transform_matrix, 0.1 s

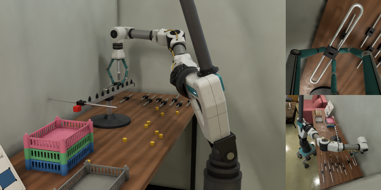R 338 -781 116, 0 -1 -100, -81 58 0, 41, tips 0 -31 199, 20 13 198, -20 13 198. Base. Camera 651 1415 597, -20 -95 -24, -98 21 0
matrix: -0.583 -0.812 -0.002 0.338 -0.812 0.583 -0.008 -0.781 0.008 -0.003 -1.000 0.116; gripper: 0.041; thumb: 0.000 -0.031 0.199; index: 0.020 0.013 0.198; middle: -0.020 0.013 0.198
base: 0.000 0.000 0.000

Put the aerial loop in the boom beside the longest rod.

matrix: -0.583 -0.812 -0.002 0.350 -0.812 0.583 0.000 -0.715 0.001 0.002 -1.000 0.156; gripper: 0.025; thumb: 0.000 -0.020 0.197; index: 0.013 0.006 0.196; middle: -0.013 0.006 0.196
